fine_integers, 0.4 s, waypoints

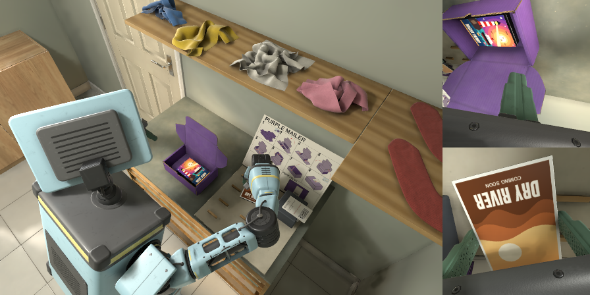R 597 -227 935, 0 -1 -100, -26 97 -1, 99. L 440 276 1048, 42 -45 -79, 49 85 -22, 0. Base. Camera 27 -499 2015, 47 40 -79, 65 -76 1
59664,-22678,93484,4132,-31134,141,9921,43950,27585,104820,5666,24813,-4876,0,0,0,0

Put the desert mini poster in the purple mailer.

51509,-17832,94484,8798,-30061,68,9200,43937,27543,104771,5537,24840,-4849,0,21,-18,0
